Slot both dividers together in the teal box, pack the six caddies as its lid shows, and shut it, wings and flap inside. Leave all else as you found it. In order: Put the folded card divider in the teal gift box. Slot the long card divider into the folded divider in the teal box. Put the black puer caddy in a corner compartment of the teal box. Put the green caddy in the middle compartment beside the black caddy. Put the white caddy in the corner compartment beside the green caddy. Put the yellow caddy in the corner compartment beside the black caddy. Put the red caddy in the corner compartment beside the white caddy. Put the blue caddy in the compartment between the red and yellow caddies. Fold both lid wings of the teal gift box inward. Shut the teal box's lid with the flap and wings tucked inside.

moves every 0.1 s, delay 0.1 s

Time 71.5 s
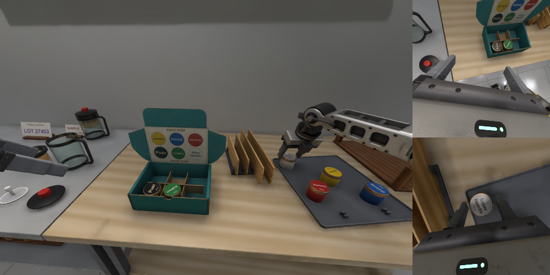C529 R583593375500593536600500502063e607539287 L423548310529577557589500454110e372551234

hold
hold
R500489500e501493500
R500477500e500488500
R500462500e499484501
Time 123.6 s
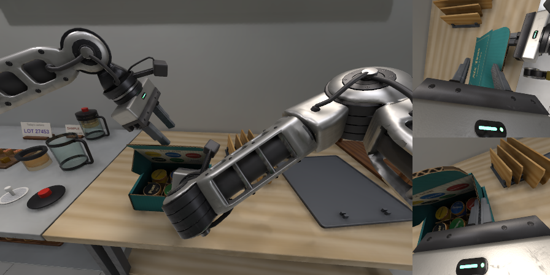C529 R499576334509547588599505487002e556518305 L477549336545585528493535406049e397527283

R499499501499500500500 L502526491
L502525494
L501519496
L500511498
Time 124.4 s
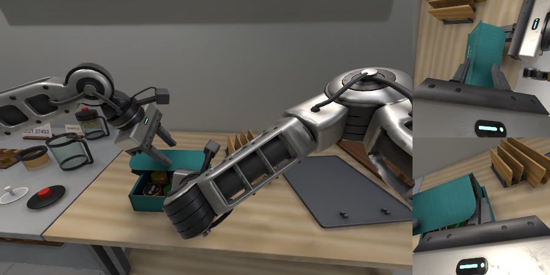C529 R499576334509547588599505487002e556518305 L478560332545585528493535407049e393533281

R500499500500500499511
hold
hold
hold
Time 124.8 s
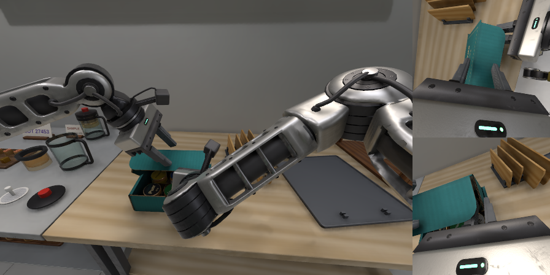C529 R499576334509547588599505487013e556518305 L478560332545585528493535407049e393533281

R499498495
R498493487e493491497
R502487480499499499506e497483495
R511481477499496497500e508476492
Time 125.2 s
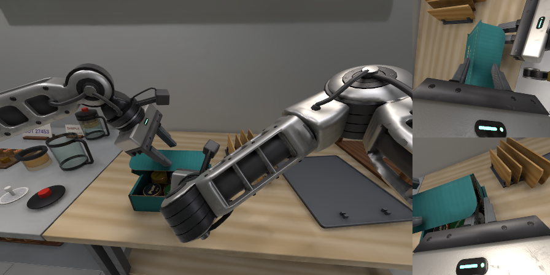C529 R499575332509547588599504487013e555516304 L478560332545585528493534406049e393533281

R524478484499491495507e528470487
R537479495499487493500e553471482 L499504501
R539483504498485491509e565480478
R530488511498484491500e562488475
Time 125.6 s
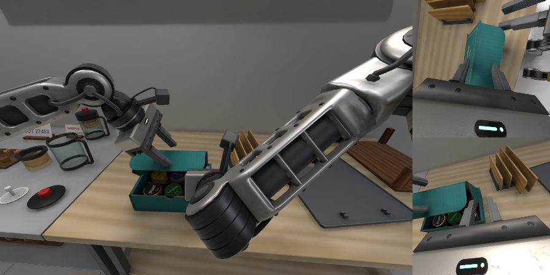C529 R509566325502548588600497500027e567505299 L478560332545585528493534406049e394533281

R518493518498483490510e549494477
R507497524498484490500e534499483
R500500529498484490510e522501488
R498502530498484490500e515501491
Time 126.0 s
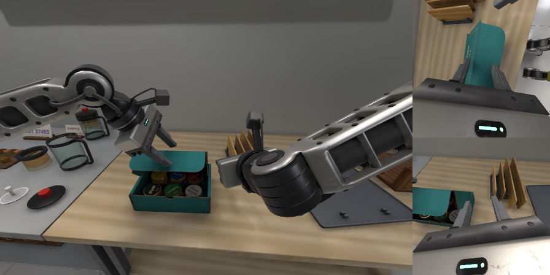C529 R517563332488551585596483524046e588502290 L478560332545585528493535406049e393533281

R498501530498484490510e511499492
R497502529498483489500e508501495
R497502529498483489510e508507499
R498502529498484490500e506510502
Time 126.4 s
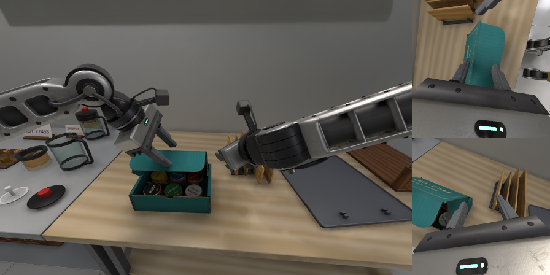C529 R516563343478556580586472544066e593502287 L478560332545585528493534406049e393533281

R498502529498484490510e502508504
R498502529498483490500e498506505
R498503529498483490510e494505507
R498503529499483489500e492506508
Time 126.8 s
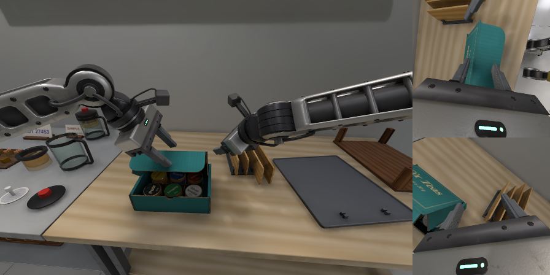C529 R515564357467563570565461566086e594506288 L478560332545585528493534406049e393533281

R495503528499483489509e487505511
R491505527498483490500
R481510525498484490505
R469517522499484490500
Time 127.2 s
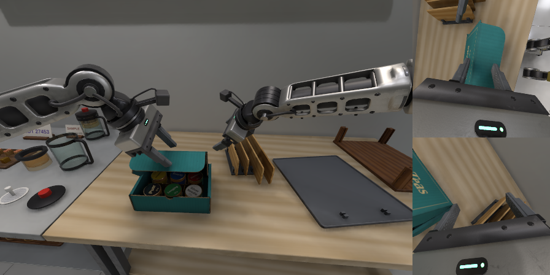C529 R513566370461571559540455580105e589508293 L478560332545585528493534406049e393533281

R459521517499485491500
R454523512499488492500
R453523508499490494500
R455522506500492495500
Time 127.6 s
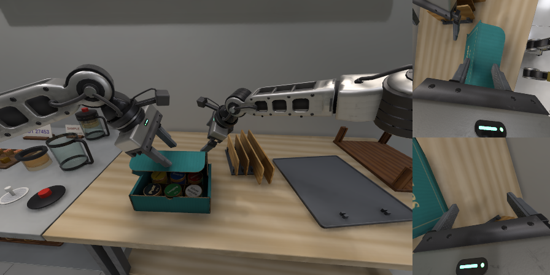C529 R497574377459577549516453587110e572517303 L478560332545585528493534406049e393533281

R464520504500494496500
R475516501500496497500
R485514499
R490513498
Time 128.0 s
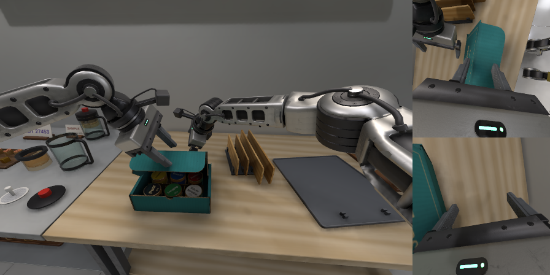C529 R482582379460580545506453588110e556525306 L478560332545585528493534406049e393533281

R494511498
R497505499
hold
hold
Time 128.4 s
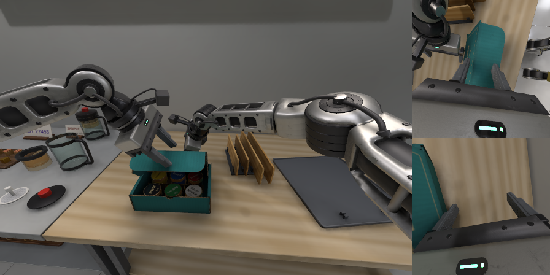C529 R478586378460580545505453588110e553527307 L478560332545585528493534406049e393533281

L500507502500499500500
L501514502500497500500
L501518502
L501518502500498500500
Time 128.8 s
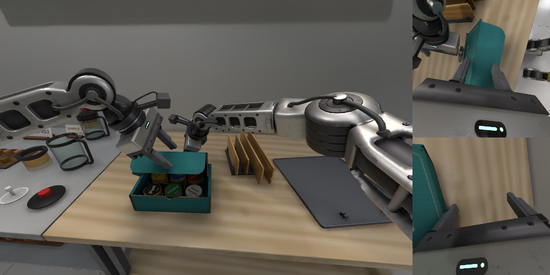C529 R478586378460580545505453588110e553527307 L478563332545585528494534406049e393534281

L500518502
R500501500 L500518502
L499518503e498505499
L499517504e498505498
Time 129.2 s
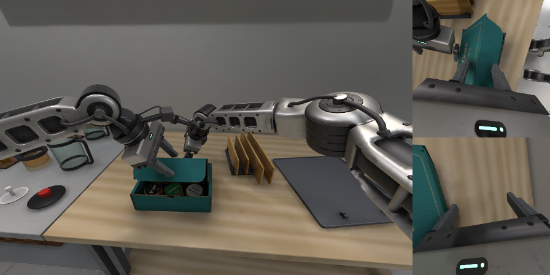C529 R478586378460580545505453588109e553527307 L478568332544585528495534406049e393537281

L498517503e498506498
L498519501e497508497
L498517499e497507497
L498514497500499500503e496505496
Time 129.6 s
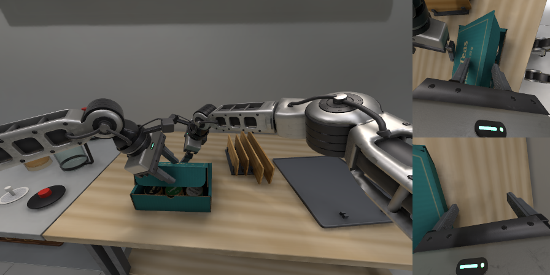C529 R478587378460580545505453588109e553527307 L478576332545585529495534406050e392539280

L498512496
L498511495499499501507
L499510495
L500511494499500500507
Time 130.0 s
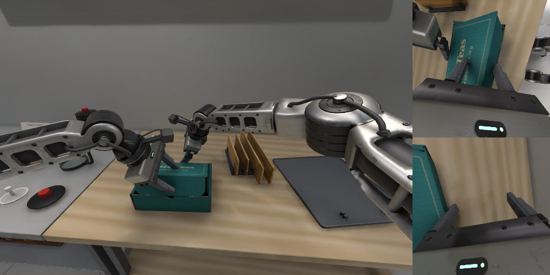C529 R478587378460580545505453588109e553527307 L478580331545584530496535406060e391541278

L500513492
L500509494499500500506
L500509494
L500509495500500500503
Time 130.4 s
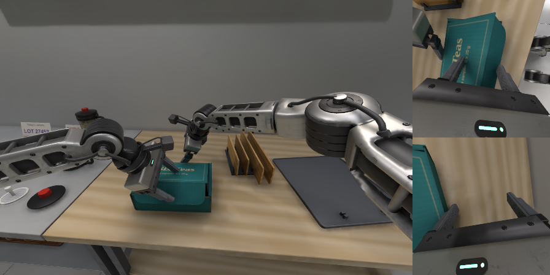C529 R478587378460580544505453588109e553527307 L478583328545584529496535406074e390542277

L500509496
L500509496
L500510497
L500510497
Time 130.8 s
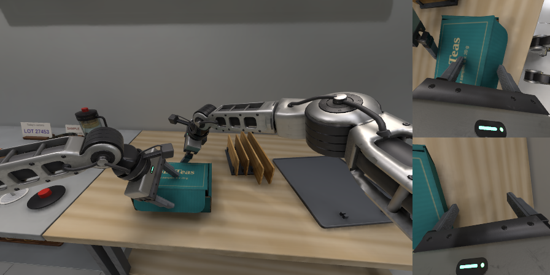C529 R478587378460580544505453588109e553527307 L478587326545584530496535407077e389544276

L500510498
L500509499
L500508499
L500507499498499501500
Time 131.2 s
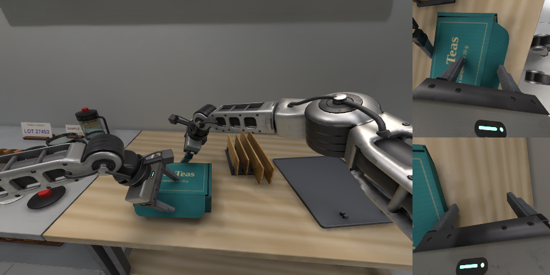C529 R478587378460580545505453588109e553527307 L478589326545584531496536407077e389545276

hold
hold
R500492502 L500499498
R501482504 L499490497497500501503
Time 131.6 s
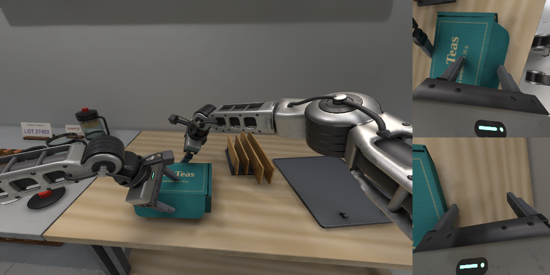C529 R478587378460580545505453588109e553527307 L478589326545584532497537407077e389545276

R507470503 L495478495
R515464501500500500493 L490469492499501500510
R525463496 L481468488
R533467492500500500494e534475491 L473470485500500500516
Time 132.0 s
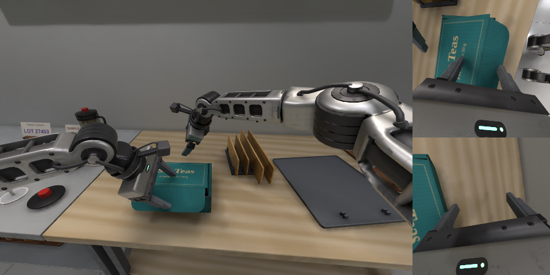C529 R481575379460580545505453588103e556522306 L476581323544585529496534406077e387542274

R537468490 L470472483
R538469489500500500495 L470473483500500500505
R536471490 L473475485
R532473491 L476478486
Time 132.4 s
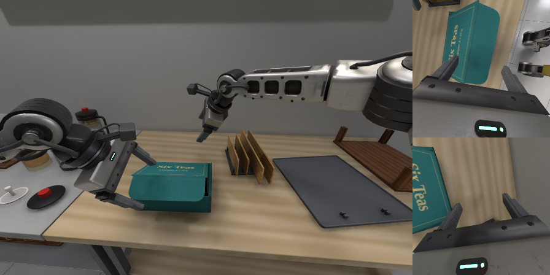C529 R495563375460580545505453588091e572512301 L465570317544585529496535406098e379537263

R524479494 L481483490
R516487496 L487489493
R508494498 L494495497
L498498499500500500503
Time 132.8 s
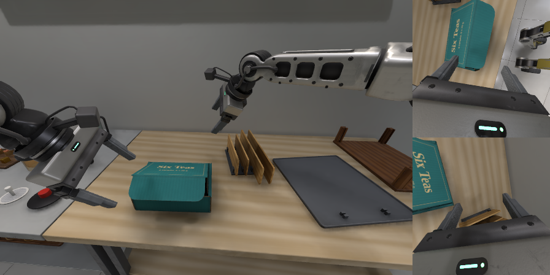C529 R507552372460580545505453588092e581509297 L455561312544585529496535406098e375535254

hold
hold
hold
hold
L500502501497499498497
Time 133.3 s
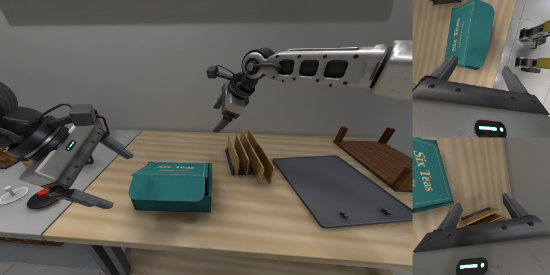C529 R508551372460580545505453588092e582508296 L455561311544585529496535406101e375535253

L499503502493498495492
L497504502490497493500
L496505502487497491495
Re500500500 L496505503485496489500e500502499
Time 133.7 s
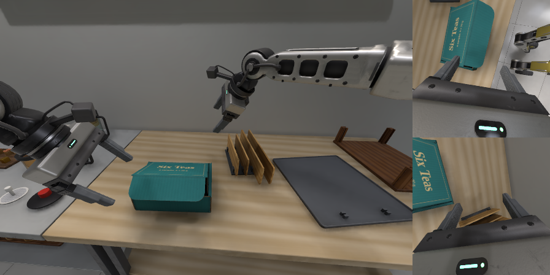C529 R508551372460580545505453588092e582508296 L454562312549584523500526404093e375536253

L497505503485496489494
L496505503485496489500
L496505503485496489495
L496505503485495489500
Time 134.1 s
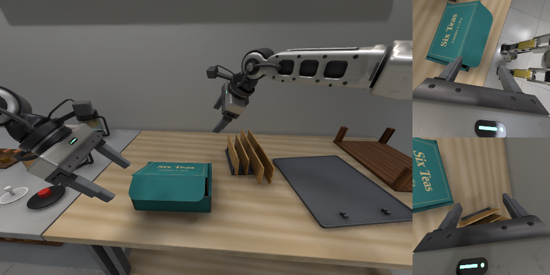C529 R508551372460580545505453588092e582508296 L453564313561579508508503400082e375537254

L497505503484495489495
L496504504484496489500
L496504504485496489495
L496504504485496489500
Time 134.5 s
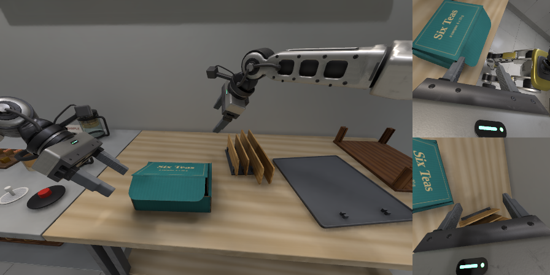C529 R508551372460580545505453588092e582508296 L451566315574568495514478403072e376540255

L496504504485496489494
L496503504485496489500
L496503504485496489495
L496503505485496489500
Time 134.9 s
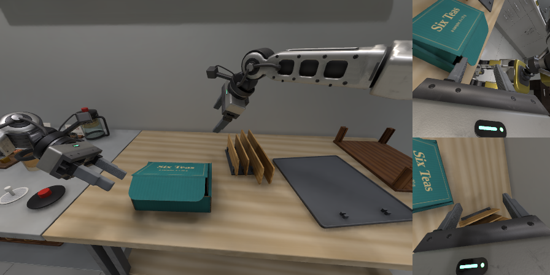C529 R508551372460580545505453588092e582508296 L449567316584552486514455412061e377543257

L496503505484496489495
L495503505484495489500
L495503505485495489494
L495503505485496489500
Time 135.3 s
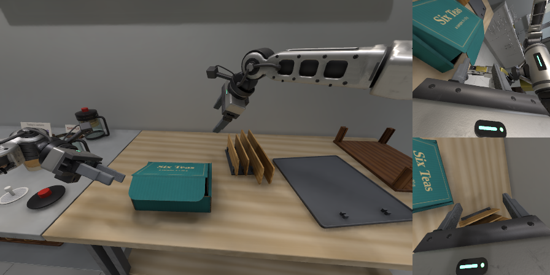C529 R508551372460580545505453588092e582508296 L447569318592533482509433426051e378547259

L495504506485496488494e503506503
L495508506486496489500
L496512505487496491496
L498515503492498494500
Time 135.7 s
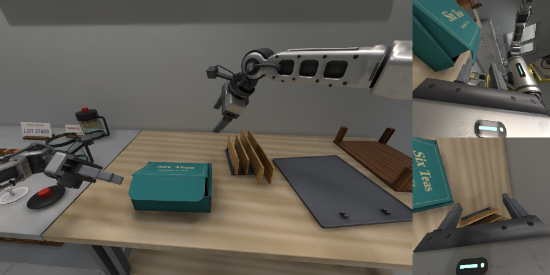C529 R508551372460580545505453588092e582508296 L445571321598513483501418443039e379551260

L499516501497499498500
L500512500
L500507500500500500500
L500503500
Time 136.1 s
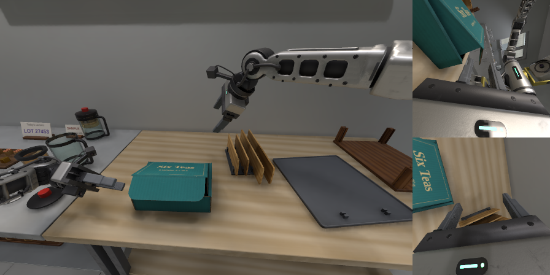C529 R508551372460580545505453588092e582508296 L444577322598507484498414449035e381554261

hold
hold
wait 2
L505500498497500501497
L510500497495500501494
